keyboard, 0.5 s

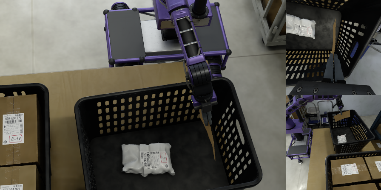R 306 1527 721, 25 94 -25, 95 -20 23, 2. Camera 1868, 4 88 47, 100 -5 0

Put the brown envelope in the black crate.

> d9 f104 w3 i3 x1
